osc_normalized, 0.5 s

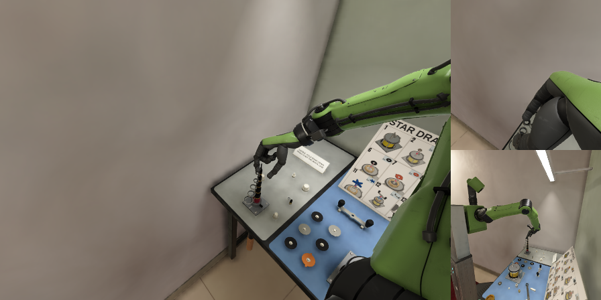R 441 -350 207, -23 45 -86, 89 46 0, 12, tips 15 28 124, 15 66 125, 7 44 75, -10 40 66. Base. Head -27 44. Camera 123 -67 699, 64 -32 -70, -46 -89 -2

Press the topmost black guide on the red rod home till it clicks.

[0.004, -0.003, -0.027, 0.006, 0.001, -0.041, 0.74, 0.000, 0.000, 0.000, 0.000, 0.000, 0.000, 0.000, 0.000, 0.000, 0.000, 0.000, 0.000, 0.000, 0.000, 0.000, 0.000, 0.000]
